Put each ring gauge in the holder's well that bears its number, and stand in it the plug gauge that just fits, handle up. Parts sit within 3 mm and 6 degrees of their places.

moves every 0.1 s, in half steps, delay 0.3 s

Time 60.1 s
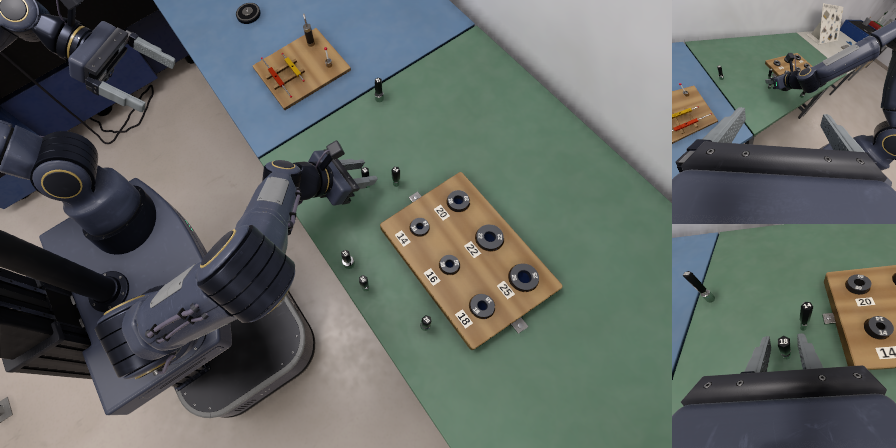C567 R487720368565565541553500415038e454628288 L397656385582549470478478405110e280620366

R499498498500500500462
hold
R499500498
hold
hold
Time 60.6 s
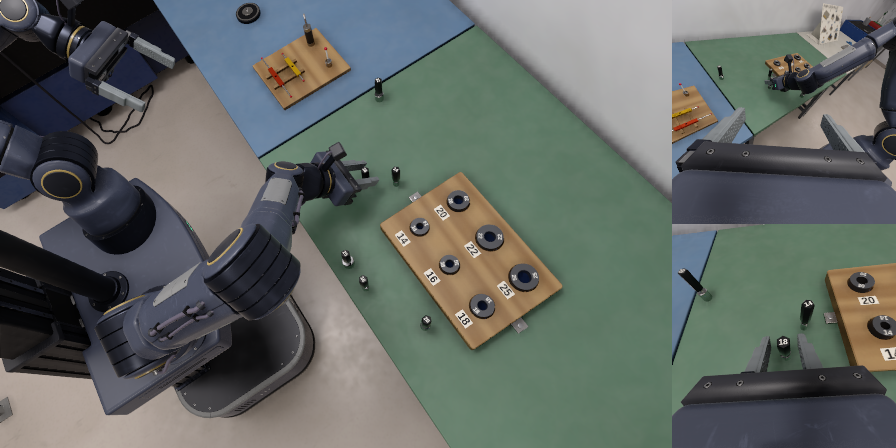C567 R487721369565565540553500415038e455630288 L397656385582549470478478405110e280620366

hold
hold
hold
R499480496
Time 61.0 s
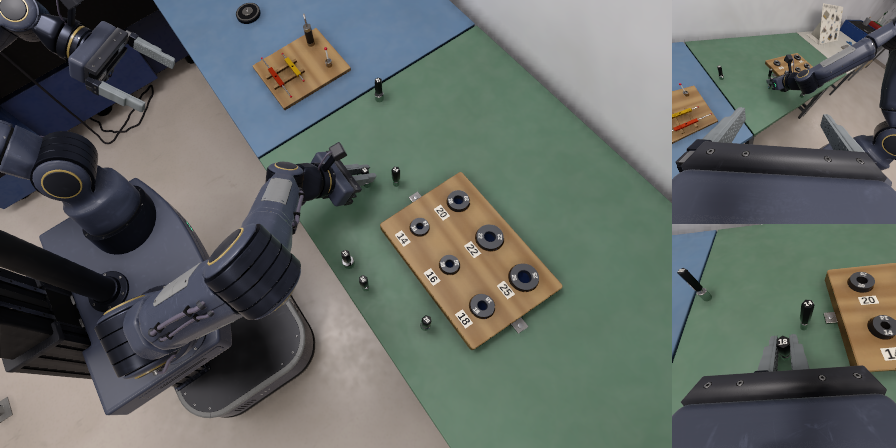C567 R487722369565565540553500415016e455630288 L397656385582549470478478405110e280620366

R502460492502502499500
R513442480502504499500
R526438464500508500500
R541444442500510500500
R553452425500514500500
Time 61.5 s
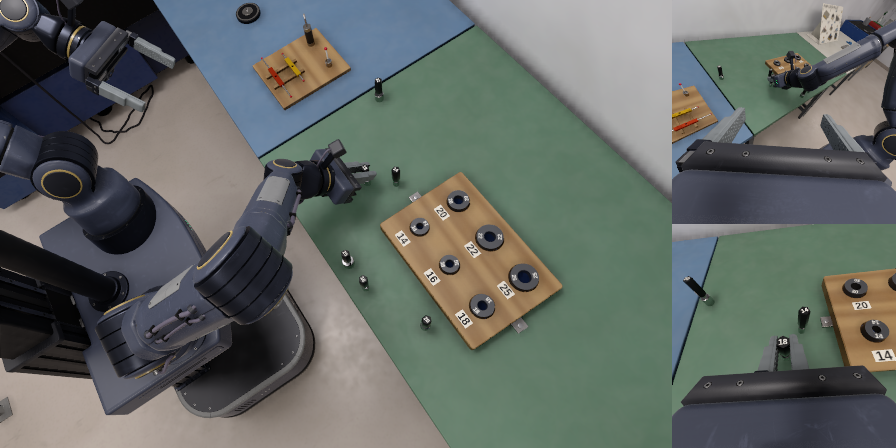C567 R488716367565564540552500415016e453627286 L397656385582549470478478405110e280620366

R561466415500516500500
R564476415499518498500
R565486410499518498500
R564490411500518500500
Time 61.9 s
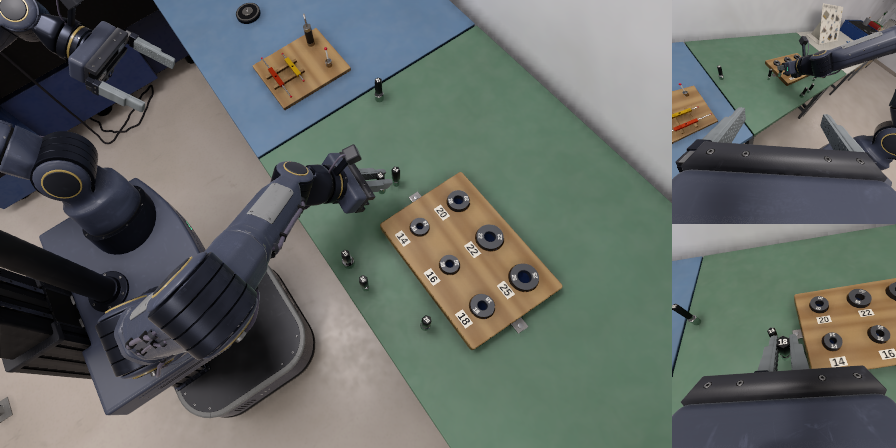C567 R497705355568564535545501411015e445619276 L397656385582549470478478405110e280620366

R564492411500520500500e493500467
R563496414500520500500
R565500410500518500500
R561502415500516500500
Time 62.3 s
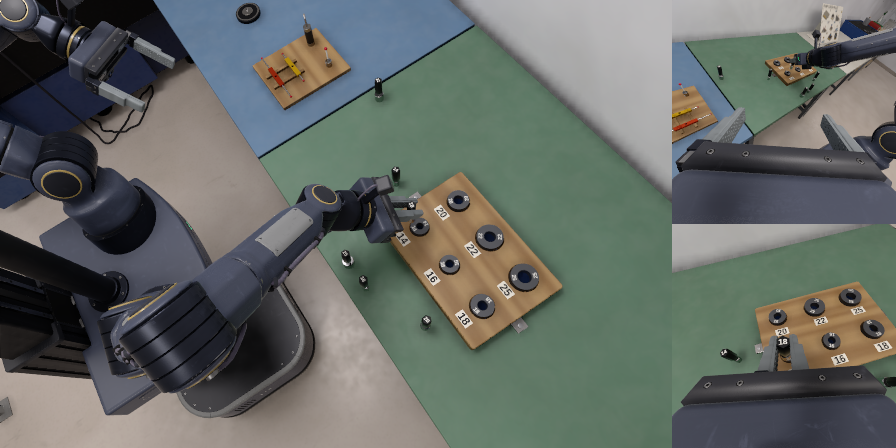C567 R513703334573564524531500405015e441616266 L397656385582549470478478405110e280620366

R556502421499514498500
R546502434499512498500
R532504450500508500500
R523502466500506500500
